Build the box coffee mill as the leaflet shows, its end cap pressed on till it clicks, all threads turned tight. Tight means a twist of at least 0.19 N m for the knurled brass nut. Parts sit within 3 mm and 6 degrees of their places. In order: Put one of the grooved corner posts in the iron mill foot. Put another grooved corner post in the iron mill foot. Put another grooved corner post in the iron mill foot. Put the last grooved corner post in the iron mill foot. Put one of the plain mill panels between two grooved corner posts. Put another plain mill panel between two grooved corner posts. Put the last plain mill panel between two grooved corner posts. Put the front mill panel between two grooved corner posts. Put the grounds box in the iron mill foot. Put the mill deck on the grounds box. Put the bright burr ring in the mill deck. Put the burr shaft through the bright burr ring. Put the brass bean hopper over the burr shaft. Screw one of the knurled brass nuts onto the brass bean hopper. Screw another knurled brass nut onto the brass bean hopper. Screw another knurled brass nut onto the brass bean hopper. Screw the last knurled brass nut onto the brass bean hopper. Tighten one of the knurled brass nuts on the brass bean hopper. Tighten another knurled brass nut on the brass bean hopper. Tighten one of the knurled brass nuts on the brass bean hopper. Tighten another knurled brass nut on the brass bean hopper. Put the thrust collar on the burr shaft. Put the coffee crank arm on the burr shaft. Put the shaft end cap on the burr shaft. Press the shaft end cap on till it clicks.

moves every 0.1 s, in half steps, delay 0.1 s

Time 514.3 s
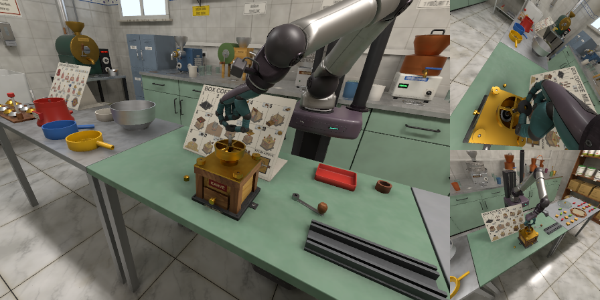C527 R508551382500600500429500570017t517524607i517568608m506545564r490542557l479541552e600469409

hold
R499498504
Rt499502499r500501500
hold
hold
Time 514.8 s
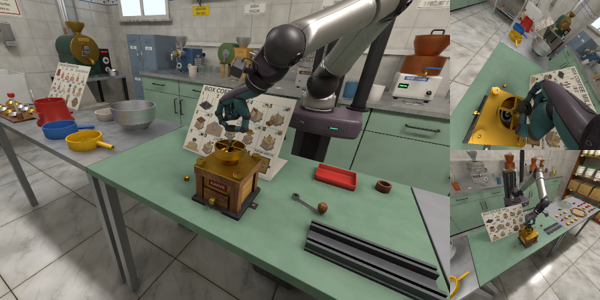C527 R507551382500600500429500570017t517524607i517568608m506545564r490542557l479541552e600469409

hold
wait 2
R499506502
R497514501
R497518501502500501500
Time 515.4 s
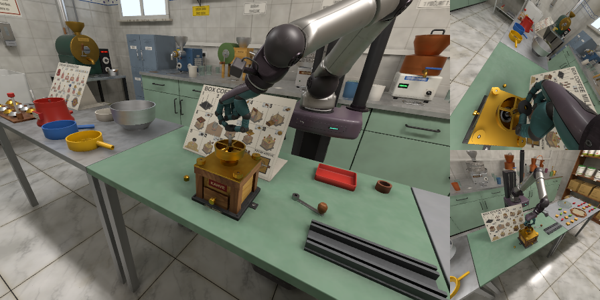C527 R507551382500600500429500570017t517524607i517568608m506545564r490542558l479541552e600469408

R497518501
R499516502
R499516502
hold
